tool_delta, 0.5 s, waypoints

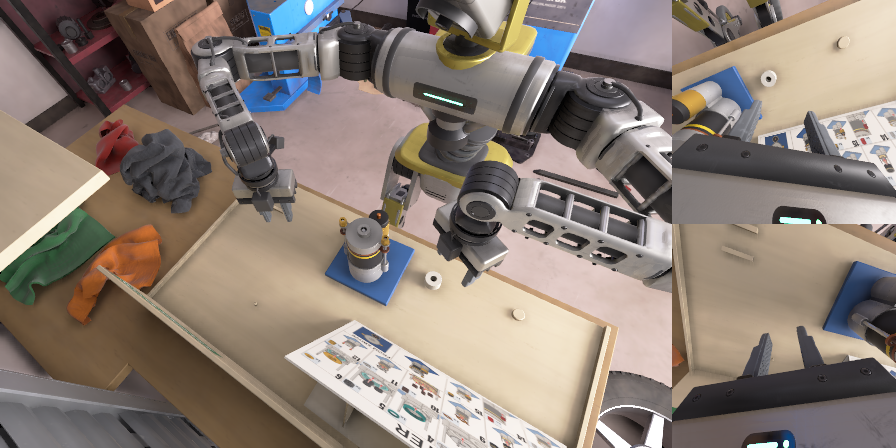R -189 583 412, 0 100 0, 100 0 -4, 36. L 153 565 269, -1 100 0, 44 1 -90, 60. Base. Camera 1586, -9 83 54, 99 11 0

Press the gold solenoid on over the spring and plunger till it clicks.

R500500499 L527569517499500503500 B500500500
